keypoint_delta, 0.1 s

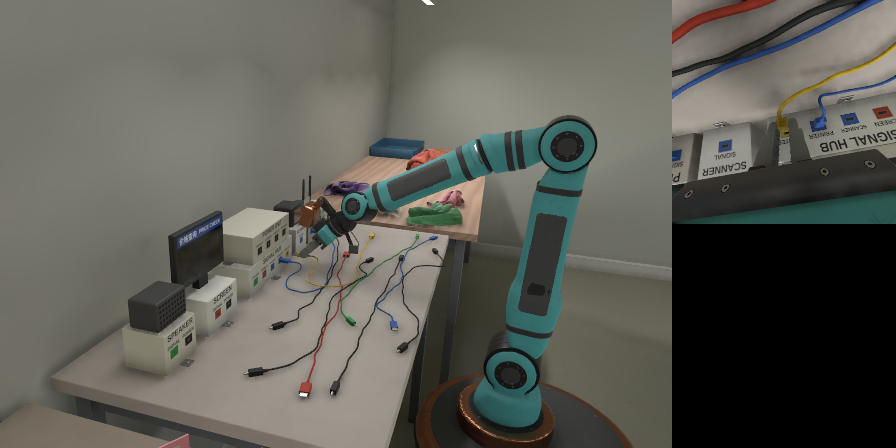R -71 555 1416, -68 71 19, -27 0 -96, 14. Camera 602, 1 31 95, 100 -4 0

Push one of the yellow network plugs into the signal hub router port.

R486503502498499490505499517
